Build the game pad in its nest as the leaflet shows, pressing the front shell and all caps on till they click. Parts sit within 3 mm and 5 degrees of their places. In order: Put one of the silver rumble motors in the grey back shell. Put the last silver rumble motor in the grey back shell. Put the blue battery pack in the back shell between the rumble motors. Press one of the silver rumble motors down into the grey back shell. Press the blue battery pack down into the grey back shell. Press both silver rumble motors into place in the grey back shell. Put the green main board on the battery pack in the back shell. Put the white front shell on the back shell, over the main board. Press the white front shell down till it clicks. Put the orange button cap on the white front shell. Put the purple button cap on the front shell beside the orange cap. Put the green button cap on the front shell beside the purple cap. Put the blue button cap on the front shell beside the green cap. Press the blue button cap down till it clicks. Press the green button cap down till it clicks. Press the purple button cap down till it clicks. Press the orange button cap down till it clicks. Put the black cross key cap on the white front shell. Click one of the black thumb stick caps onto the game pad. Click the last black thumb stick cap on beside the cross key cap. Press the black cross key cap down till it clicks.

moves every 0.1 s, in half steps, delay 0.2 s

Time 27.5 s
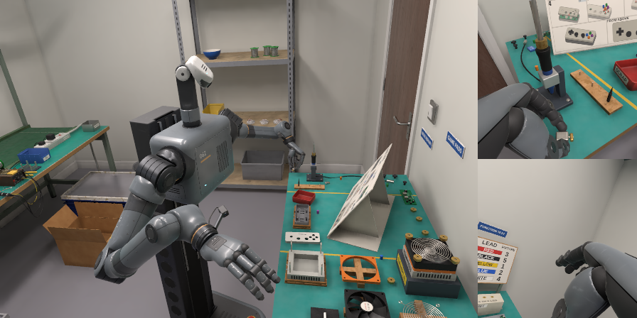C526 R497640384557574464537438431096t517487622i529606623m506607625r482607621e393674442 L559716657474588461406487533003t517468623i524442625m506456568r487459560e478652643

L494484489
L487464477497502499500
L477442467495504498500
L471430459494506501500t501495499i500505498
L460426451495510503500t501494499i500506498m500500499r500500499
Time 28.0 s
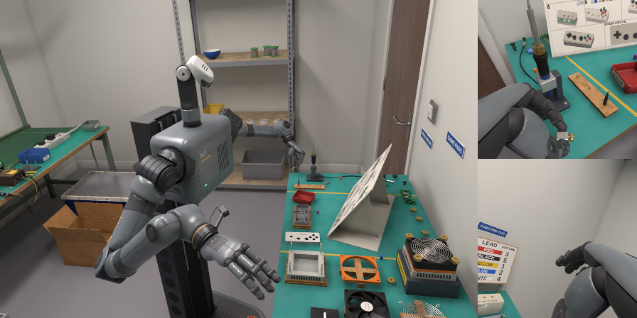C526 R497640384557574464537438431096t517487622i529606623m506607625r482607621e393674442 L558711654474588460407488534003t517468623i524442625m506456568r487459560e472649644

L451432449497518504500t501493498i500507497m500500498r500499498e451488495
L451464461504524507500t501492498i499508497m500500497e469508490
L455502472509530511500t501491498r500499498e489512492
L469522469513532511500i500509497m500499498e502504499
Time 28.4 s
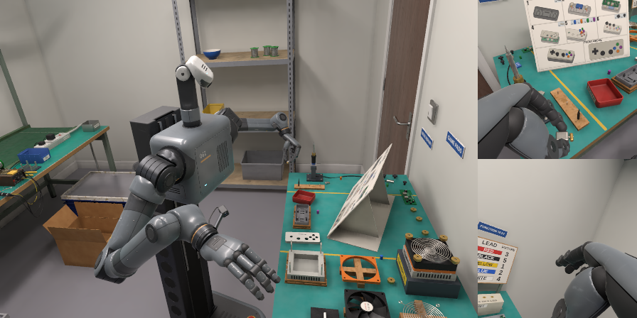C526 R497640384557574464537438431096t517487622i529606623m506607625r482607621e393673442 L547697643467587463412485545002t516468623i524443624m506456566r487458558e462645644

L486526458514532508500t502491498r500500498
L499524444515532506500t502492498i499508497
L505520434515534503500t502496499i499505499
L511516425516534500500i500504499m500501501r500500501
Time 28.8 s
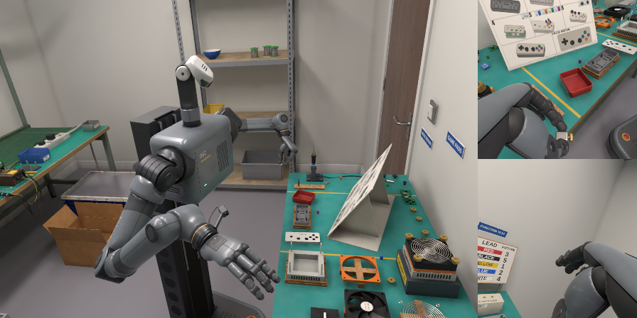C526 R497640384557574464537438431096t517487622i529606623m506607625r482607621e393673442 L542702635455587482426475562002t516467623i524443624m506455564r486457556e463645644

L515514419517532498500m500501502r500501502
L519512414516532496500r500501503
L521510411514532497500t502495499i500506498
L525508404516532496500t502494498i500507497r500499500
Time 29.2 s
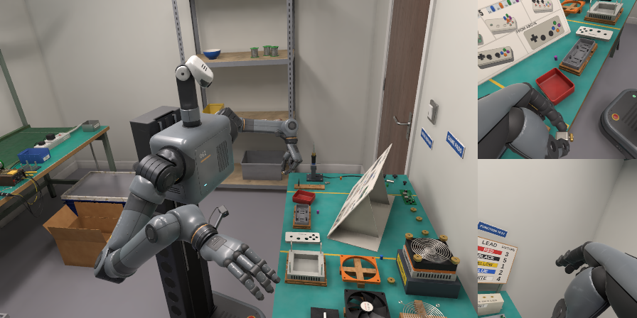C526 R497640384557574464537438431096t517487622i529606623m506607625r482607621e393673442 L544705621453588502441467574002t516468623i524442625m506456565r487458558e470643646

L525510400515532494500t501492498i499508497m500499499
L525510397513532495500t501491498i499508497m500499498r500499498
L526512394510532497500t501490498i499509497e593514486
L529514395509530500500t502490497
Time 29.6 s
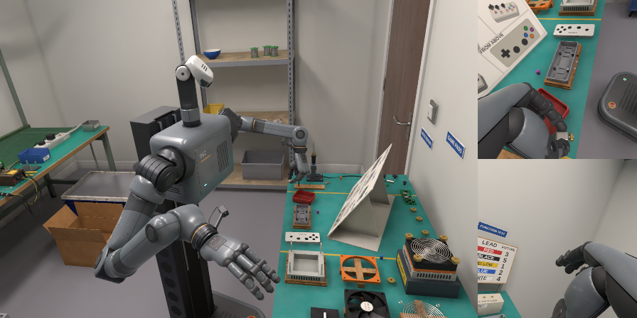C526 R497640384557574464537438431096t517487622i529606623m506607625r482607621e393673442 L549707601459588523459459582002t516468623i524443624m506455565r487457558e486643647

L527514396505526502500t503491497r500500499
L526514406503520505500i499510496
L521514422499514510500
L515512444497508511500
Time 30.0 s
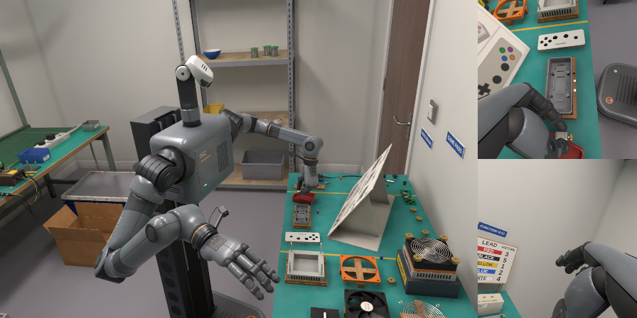C526 R497640384557574464537438431096t517487622i529606623m506607625r482607621e393673442 L555710580465586537477453585002t516467623i524443625m506455564r486457557e508647639

L510510465496504509500t502492498i499508497
L505506484498502505500t502493499i499506498
L502502495t502497500i500503499r500500501
Lt502496499m500501502r500501502
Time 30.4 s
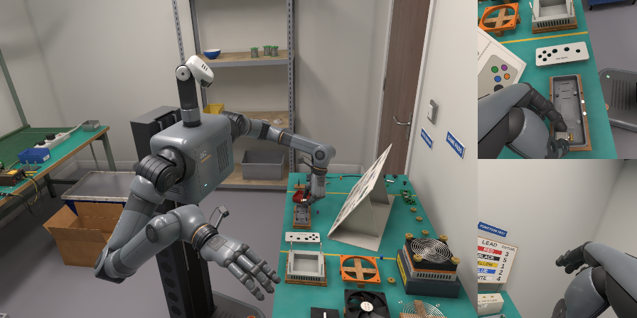C526 R497641384557574464537438431096t517487622i529606623m506607625r482607621e393673442 L558713569460583538485453587002t516468623i524443624m506455564r486457556e516653633

L500498500
Lm500501503r500501502
hold
L496506500
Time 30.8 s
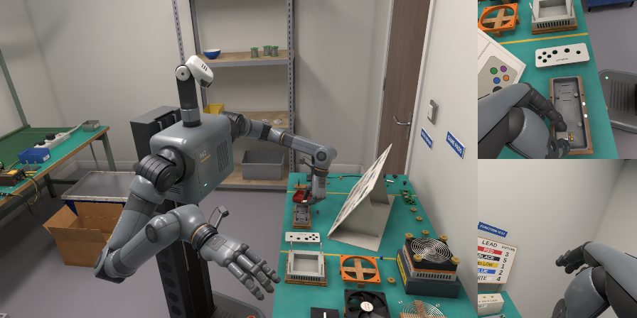C526 R497641384557574465537438431096t517487622i529606623m506607625r482607621e393673442 L558713569460583539486453587002t517468623i524442625m506456566r487458558e516653633

L487518498500498500500
L486526499
L491526500
L496518502
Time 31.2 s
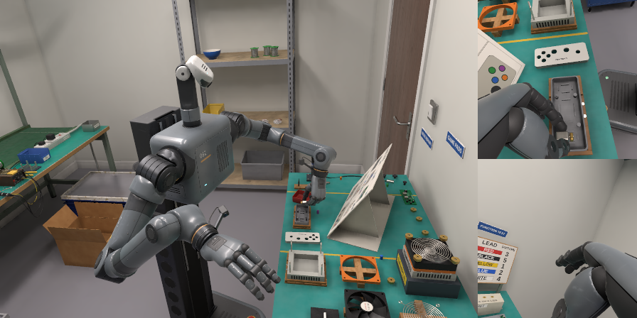C526 R497641384557574465537438431096t517487622i529606623m506607625r482607621e393673442 L556716569460583538485453587002t517468623i524442625m506456567r487459559e514654633

hold
L500502500
hold
hold
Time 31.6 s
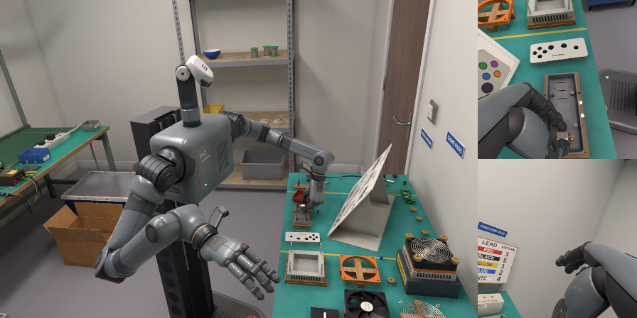C526 R497641384557574464537438431096t517487622i529606623m506607625r482607621e393673442 L556718569460583538485453587002t517468623i524442625m506456567r487459559e514654633

L500500500499502498500
L500502500499506498500
L500502500499506498500
L500504500499506498500
L501508502
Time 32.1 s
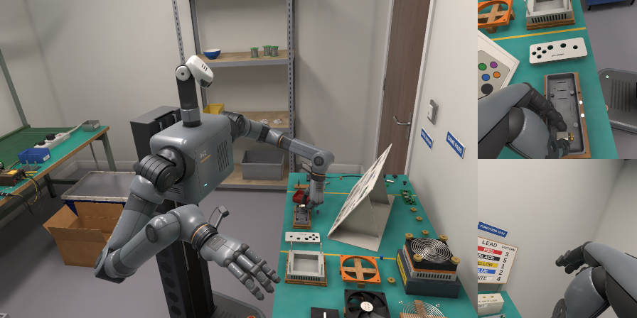C526 R497640384557574464537438431096t517487622i529606623m506607625r482607621e393673442 L556719569461584539487453587002t517468623i524442625m506456567r487459559e514654633

L501510502500502500500
L500508500
hold
hold
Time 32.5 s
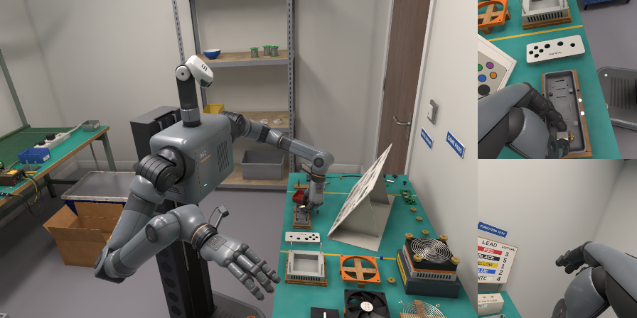C526 R497640384557574464537438431096t517487622i529606623m506607625r482607621e393673442 L556720569463584540489454588002t517468623i524442625m506456567r487459559e514655633

hold
Lt500498499i500502499
Lt500499500i500501500
Lt500501500i500499500
Lt500502500i500498500
Lt500503500i500498500
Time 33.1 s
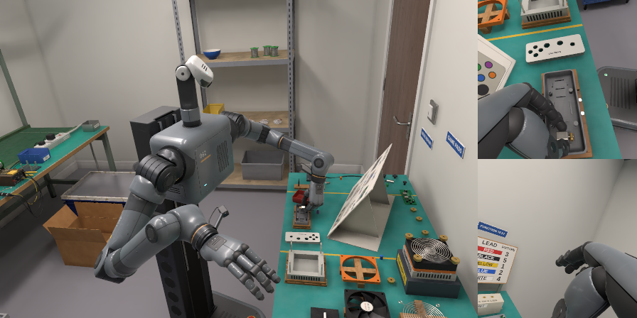C526 R497641384557574464537438431096t517487622i529606623m506607625r482607621e393673442 L556721569463584540489454588003t517468623i525441625m506456567r487459559e514655633

Li500498500
Lt500503500
hold
L500490500
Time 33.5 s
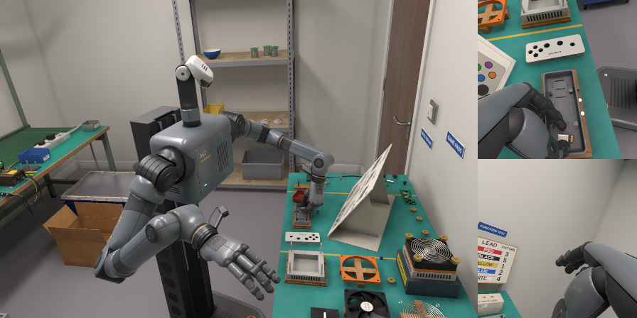C526 R497641384557574465537438431096t517487622i529606623m506607625r482607621e393673442 L556721569463584540489454588006t517470623i525439625m506456567r487459559e514655632

L501472497t500503501
L499460494t500501501i500498500m500500501r500500501
L498460492t500499501m500500504r500501504
L499470494t500498500m500500506r500501505
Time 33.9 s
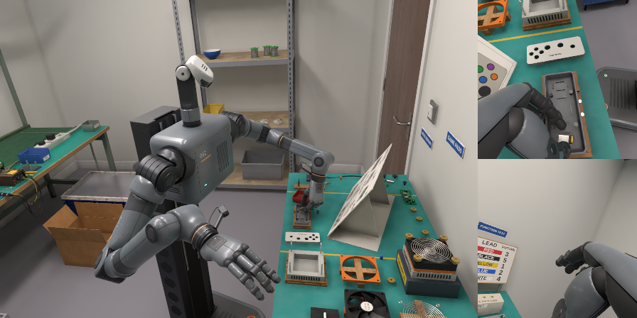C526 R497640384557574464537438431096t517487622i529606623m506607625r482607621e393673442 L556717569463584539489454588009t517472623i525439625m506456567r487459559e515653633

Lm500500506r500501505
Lr500500504
hold
Lm500500501
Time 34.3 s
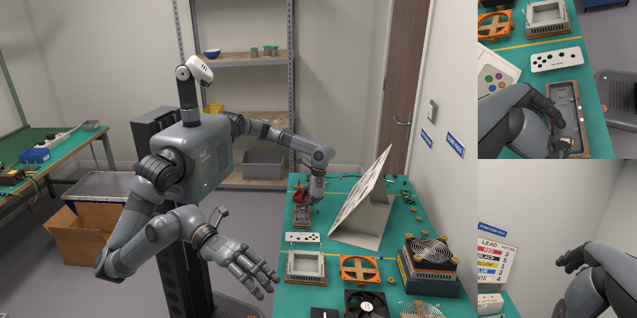C526 R497641384557574465537438431096t517487622i529606623m506607625r482607621e393673442 L556712568463584540489454588008t517471624i525437625m506456574r487460565e515652634

R500494500 L500496500
R500482500e500484500 L500482500e497490499
R500468500e499466503 L500466500e497472499
R500454500e500454500 L498454501e498456501
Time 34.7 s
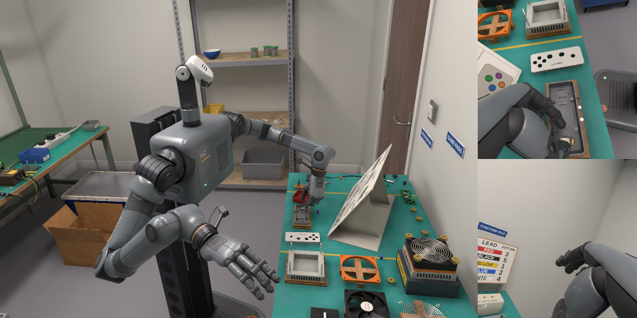C526 R497640384557574465537438431096t517487622i529606623m506607625r482607621e393672442 L556711568463584540489454588008t517470624i525437625m506456575r487459566e515651634

R498446501e502452492 L498446501e501452502
R498448501e503456494 L500450500e501456502
R500458500e502460499 L500458500e500460500
R502462499e498460501 L500462500e500460500
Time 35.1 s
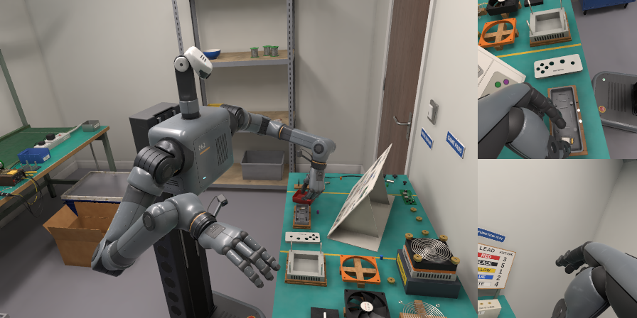C526 R497628384557574464537438431096t517487622i529606623m506607625r482607621e394662441 L556700568463584539488454588008t517470624i525437625m506456575r487459566e515641634

R500464500e499460503 L500462500e500460500
R500472500e496464509 L500470500e499464498
R500486500e496478509 Le499480498
hold
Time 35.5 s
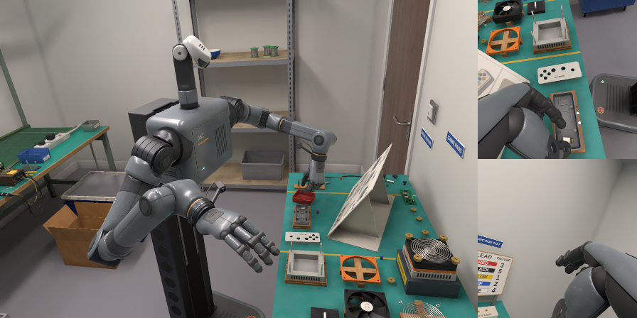C526 R497621384557574464537438431096t517487622i529606623m506607625r482607621e393654442 L556692568463584540489454588008t517470624i525437625m506456575r487459566e515633634

hold
hold
hold
L503502505500506500500t500502500i500499500
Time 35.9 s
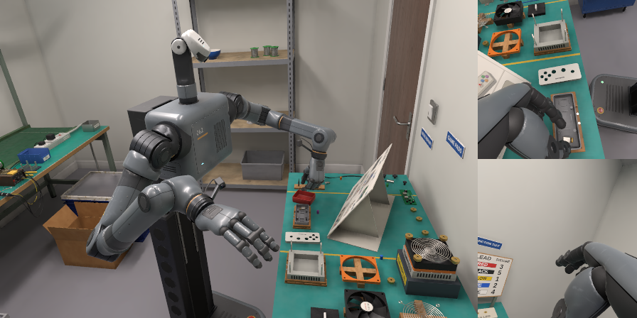C526 R497620384557574465537438431096t517487622i529606623m506607625r482607621e393653442 L556692568463584540489454588008t517470624i525437625m506456575r487459566e515632633

L504504511498514501500
L506506515496524500500i500499500
L508510518496530500500i500499500
L508510523496534502500
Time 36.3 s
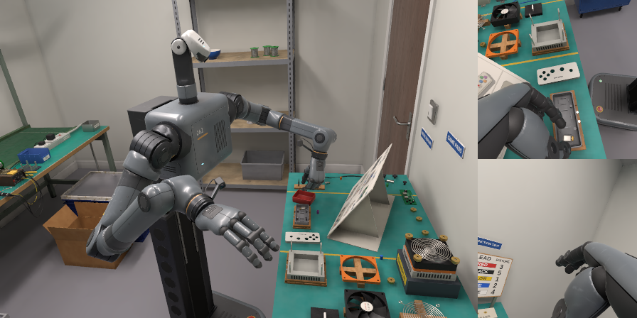C526 R497620384557574465537438431096t517487622i529606623m506607625r482607621e393653442 L556692569465584541495454589009t517472624i525436625m506456575r487459566e515632633

L504510523496536502500
L501510522496536502500
L496510523496536502500
L494510522496536502500
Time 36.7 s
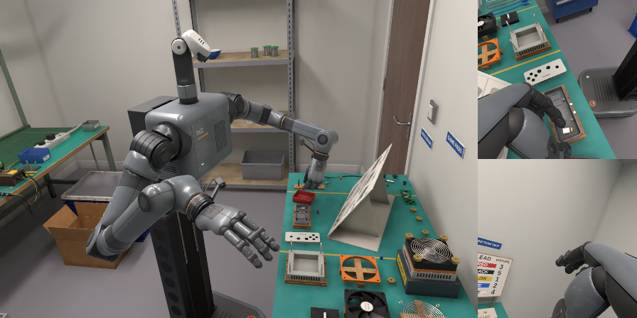C526 R497620384557574464537438431096t517487622i529606623m506607625r482607621e393653442 L558695574476585546518457589010t517472624i525435625m506456575r487459566e517631633

L491510521496536502500
L487508521498536501500
L479508521498538501500
L474506519498538501500
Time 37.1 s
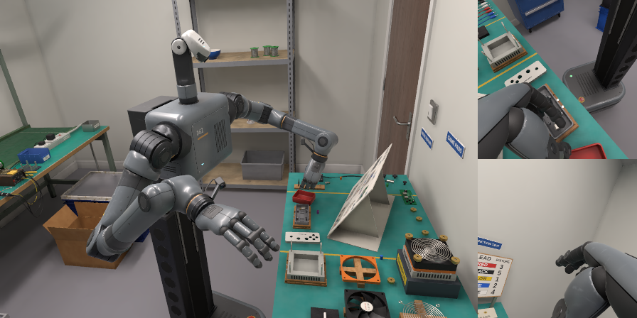C526 R497620384557574464537438431096t517487622i529606623m506607625r482607621e393653442 L557697579489586549545460580010t517472624i525435625m506456575r487459566e517629634

L470506516498536501500e488490511
L465506515497536499500e484488513
L459504513497536499500e484482516
L461502517498536501500e487482514
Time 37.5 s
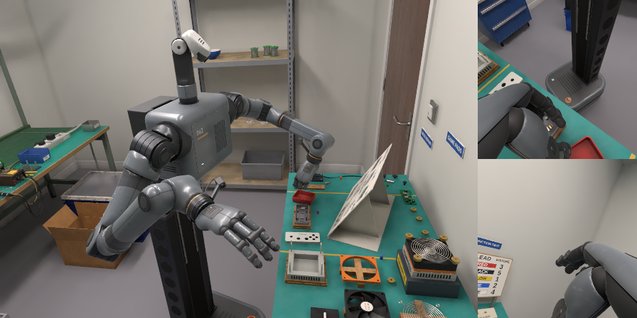C526 R497620384557574464537438431096t517487622i529606623m506607625r482607621e393653442 L552699583501587549563461567010t517472624i525435625m506456575r487459566e515627636

L468504517498536501500e491480512
L478506519497536504500
L488504520497536504500
L496506523500536504500
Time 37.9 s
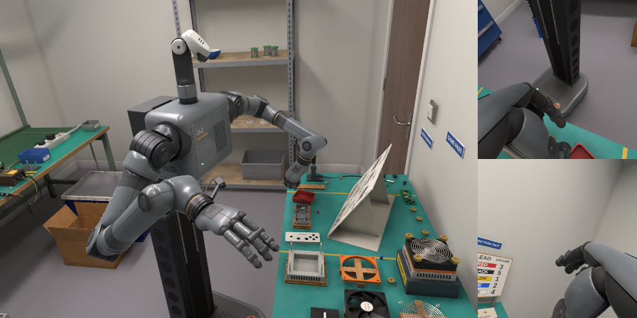C526 R497620384557574464537438431096t517487622i529606623m506607625r482607621e393653442 L545700586514588546579462548010t517472624i525435625m506456575r487459566e513622639

L504506523500536504500
L513506523501536506500
L519506526501536506500
L524506528503536505500
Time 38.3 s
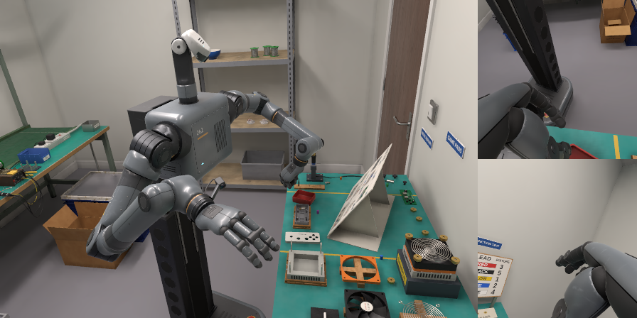C526 R497620384557574464537438431096t517487622i529606623m506607625r482607621e393653442 L545701591522589540590466525010t517472624i525435625m506456575r487459566e514619639

L529508527503536505500
L534508529504536507500
L540506531504536507500
L543506529506536506500
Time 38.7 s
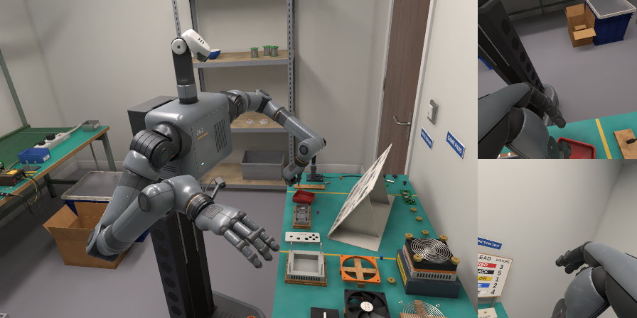C526 R497620384557574464537438431096t517487622i529606623m506607625r482607621e393653442 L551703596528589535595470500010t517472624i525435625m506456575r487459566e517618638

L546508529507536505500
L549510530507536505500
L550510532506536503500
L551510534506536503500
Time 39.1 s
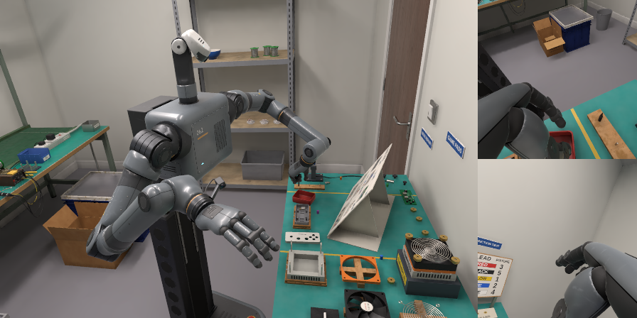C526 R497620384557574464537438431096t517487622i529606623m506607625r482607621e393653442 L561704603533589530593475473010t517472624i525435625m506456575r487459566e521617636

L551512534506536503500
L551516534508536502500
L552518536508536502500
L551524538508536502500
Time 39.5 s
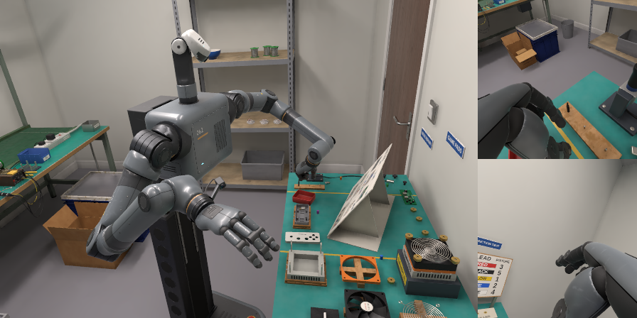C526 R497620384557574464537438431096t517487622i529606623m506607625r482607621e393653442 L573707611538589525581481445010t517472624i525435625m506456575r487459566e523617634

L549528539508536502500
L544532538507532501500
L536536537504526500500
L525532529504520498500
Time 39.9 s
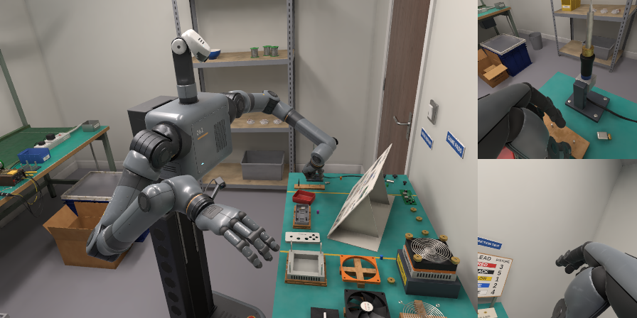C526 R497620384557574465537438431096t517487622i529606623m506607625r482607621e393653442 L584713619542589520565486425010t517472624i525435625m506456575r487459566e525619633

L515524519502512499500
L505514509502506499500
hold
L500500500
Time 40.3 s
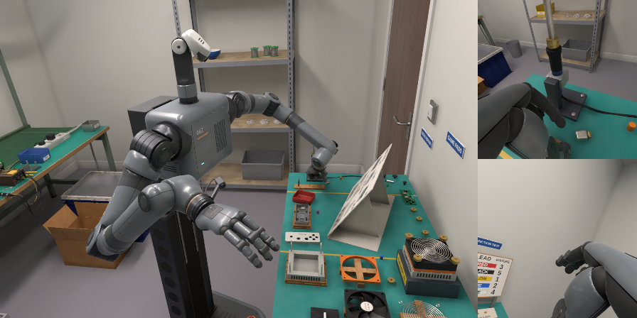C526 R497620384557574464537438431096t517487622i529606623m506607625r482607621e393653442 L588718623543588517557487419010t517472624i525435625m506456575r487459566e525621632

hold
L503500501
L510504506500494500500
L517508511500488500500
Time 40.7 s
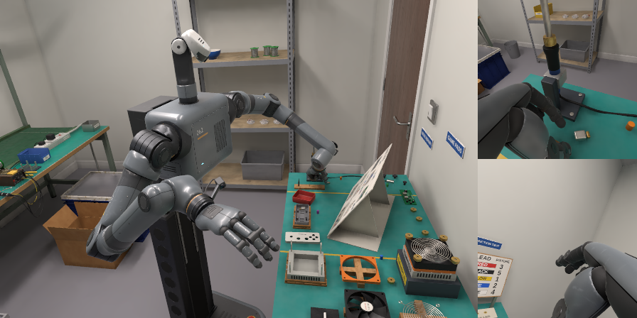C526 R497620384557574464537438431096t517487622i529606623m506607625r482607621e393653442 L588718624544588517557487419010t517472624i525435625m506456575r487459566e525621632

L525514516500484500500
L528518517500484500500
L519522514500488500500
L511522508500494500500
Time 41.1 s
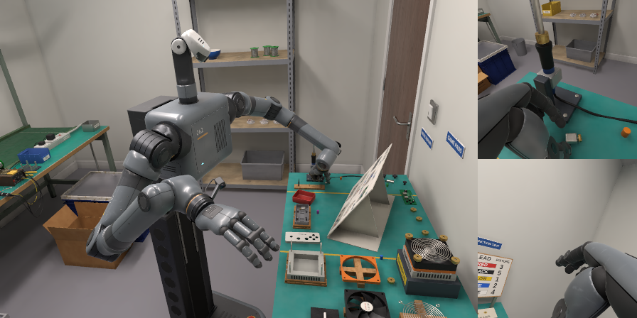C526 R497620384557574465537438431096t517487622i529606623m506607625r482607621e393653442 L593722627542588522566487426010t517472624i525435625m506456575r487459566e527626628

L504520503
L500516500
hold
hold
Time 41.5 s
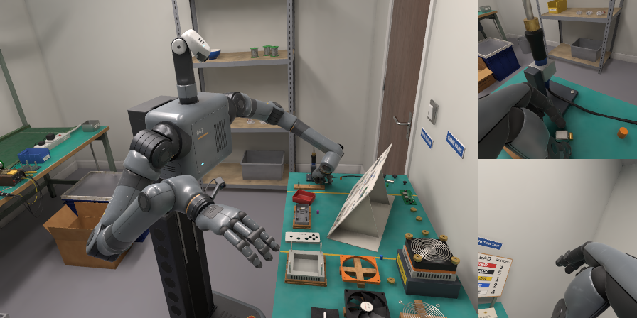C526 R497620384557574465537438431096t517487622i529606623m506607625r482607621e393653442 L594725628541588523567488427010t517472624i525436625m506456575r487459566e528629625

hold
L499504498t500497500i500502500
L497500499t500495500i500504500
Lt500495500
Lt500495500i500505500
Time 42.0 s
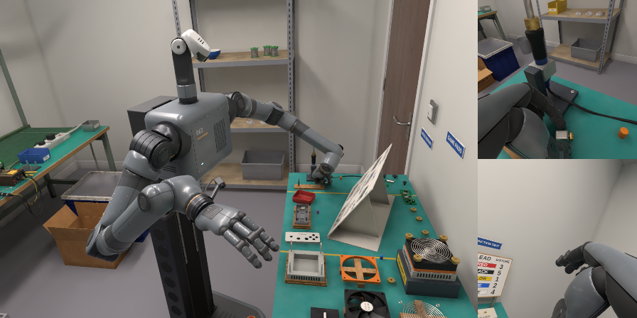C526 R497620384557574465537438431096t517487622i529606623m506607625r482607621e393653442 L594725628541588523567488427005t517469624i525438625m506456575r487459566e528629625

Lt500496500i500505500
Lt500500499i500501500
Lt501496499i500504498m500500499
Lt501492497i499508496m500500497r500500497
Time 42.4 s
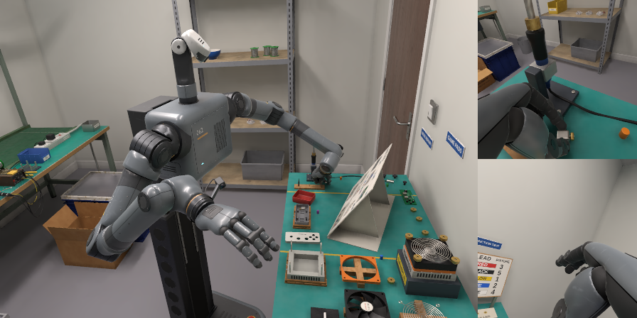C526 R497620384557574465537438431096t517487622i529606623m506607625r482607621e393653442 L594725628541588523567488427003t517467624i525440626m506456575r487459566e528629626

Lt501491498
Lt501495499i500504499m500500497r500500497
Lt501497499i500503499m500500497r500500497
Lm500500497r500500497
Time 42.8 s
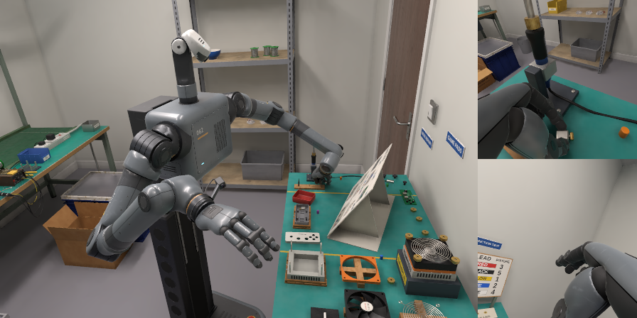C526 R497620384557574464537438431096t517487622i529606623m506607625r482607621e393653442 L594725628541588523567487427002t517466623i525441624m506456571r487459563e528629626

Lm500500497
L500496500i500503499r500499498
L500480500e494494510
L501464502
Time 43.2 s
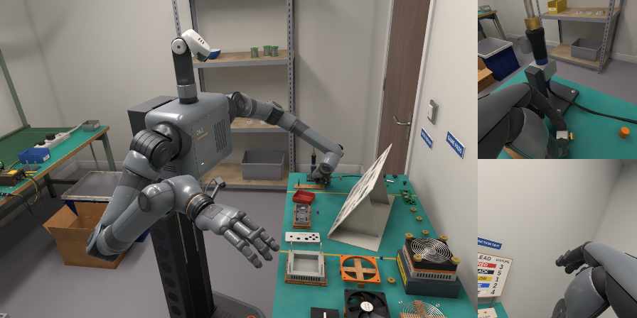C526 R497620384557574464537438431096t517487622i529606623m506607625r482607621e393653442 L594725628541588523567487427002t517467623i525441624m506456568r487459561e528629626

L501458502
L500464500
L499480498
L500494500500498500500
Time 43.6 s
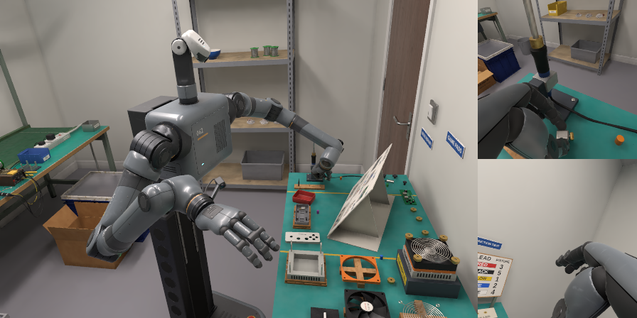C526 R497620384557574464537438431096t517487622i529606623m506607625r482607621e393653442 L594717628541588523567487427002t517467623i525441624m506456568r487458560e527625629

hold
hold
L512484500496494502500
L523468501492488502500
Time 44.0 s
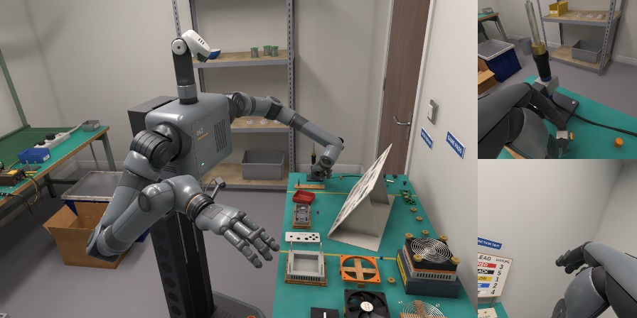C526 R497620384557574464537438431096t517487622i529606623m506607625r482607621e393653442 L594716628541588523568487428002t517467623i525441624m506456568r487458560e527624629

L529456498489480504500
L523452492487474505500
L513452482485472506500
L498456471483470507500
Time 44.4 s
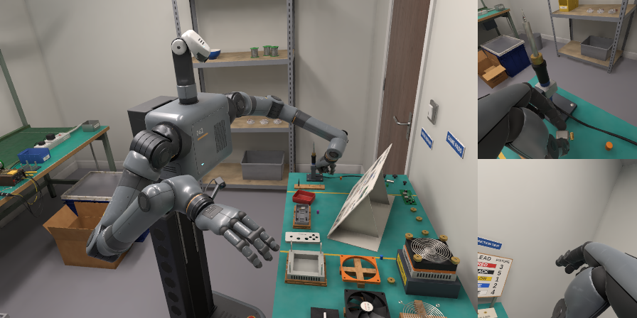C526 R497620384557574464537438431096t517487622i529606623m506607625r482607621e393653442 L599708627536591521577484438002t517467623i525441624m506456568r487458560e530622628

L481466460483468507500
L467474452485466506500t501496499i500504499
L450484443485468506500t501495499i500505499m500500499
L437492436483468507500t501493498i500506498m500499498r500500499
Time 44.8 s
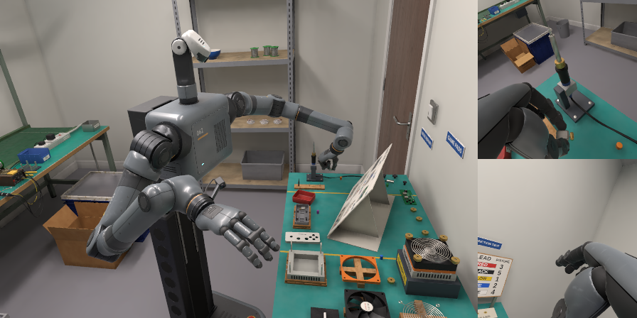C526 R497620384557574464537438431096t517487622i529606623m506607625r482607621e393653442 L595701619527595517590482460002t517467623i525441624m506456568r487458560e530621628

L427498430483468507500t501492498i499507498r500499498e473512517
L424504428485470506500t501492498i499508497m500500498e468518517
L419508428486470508500t501491498i499509497m500500498r500499498e468520516
L422508429486468508500t502491498e468522513
